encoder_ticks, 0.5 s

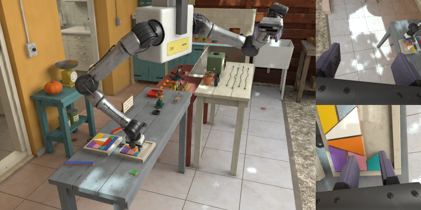R joints -47 36 -13 105 45 -59 81, 18 -298 930, -22 34 -91, 94 32 -11, 37. L joints 62 31 -31 103 -80 88 -27, 517 104 1542, 1 -82 -57, -100 0 -1, 94. Torso joints 689. Base. Camera 946 -1261 1801, -57 71 -42, 78 62 -1
1519,2452,1904,3247,2560,1377,2971,37,2756,2397,1697,3222,1142,3044,1745,94,689,0,0,2048

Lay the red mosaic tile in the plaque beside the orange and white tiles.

1514,2499,1710,3298,2360,1316,2786,45,2756,2397,1697,3222,1142,3044,1745,94,689,0,0,2048
